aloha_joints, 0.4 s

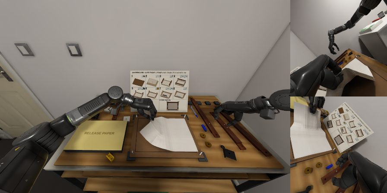R joints 62 82 -46 103 99 -65 -17, 462 -398 145, 0 0 -100, 82 57 0, 40, tips 15 19 125, 24 74 126, 7 75 125, -10 40 66, -22 39 60. L joints 76 28 -67 85 124 -58 -58, 480 -42 145, -8 -49 -87, 13 86 -50, 0, tips 15 -35 123, 22 -46 123, 6 -43 123, -10 -43 56, -22 -41 51. Torso joints 228. Base. Head 0 30. Camera 135 -2 532, 81 0 -59, 0 -100 0
[1.322, 0.496, -1.162, 1.489, 2.165, -1.012, -1.021, 0.00, 0.015, -0.035, 0.123, 0.022, -0.046, 0.123, 0.006, -0.043, 0.123, -0.010, -0.043, 0.056, -0.022, -0.041, 0.051, 1.073, 1.439, -0.794, 1.802, 1.719, -1.138, -0.294, 0.42, 0.015, 0.019, 0.125, 0.024, 0.074, 0.126, 0.007, 0.075, 0.125, -0.010, 0.040, 0.066, -0.022, 0.039, 0.060, 0.228, 0.000, 0.000, 0.000, -0.002, 0.523]

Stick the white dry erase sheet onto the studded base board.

[1.318, 0.510, -1.155, 1.496, 2.169, -1.021, -1.024, 0.00, 0.017, -0.066, 0.108, 0.018, -0.032, 0.115, 0.003, -0.026, 0.109, -0.010, -0.043, 0.056, -0.021, -0.041, 0.051, 1.073, 1.439, -0.794, 1.801, 1.720, -1.138, -0.294, 0.42, 0.015, 0.019, 0.125, 0.024, 0.074, 0.126, 0.007, 0.075, 0.125, -0.010, 0.040, 0.066, -0.021, 0.040, 0.060, 0.228, 0.000, 0.000, 0.000, -0.003, 0.522]
